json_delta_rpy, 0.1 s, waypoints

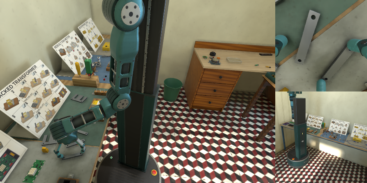R 228 -230 823, 0 0 -100, 81 58 0, 105, tips 0 -69 153, 49 28 153, -49 28 153. Base. Camera 578 211 1573, -76 -23 -61, -32 95 4

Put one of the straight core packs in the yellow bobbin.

{"arm": {"position": {"x": -1.1, "y": 0.5, "z": -1.4}, "rotation": {"roll": -0.1, "pitch": 0.2, "yaw": 0.0}, "grip": 0.61, "thumb": {"thumb_x": 0.0, "thumb_y": -0.4, "thumb_z": 0.3}, "index": {"index_x": -16.8, "index_y": -9.9, "index_z": -1.6}, "middle": {"middle_x": 16.8, "middle_y": -9.9, "middle_z": -1.6}}}
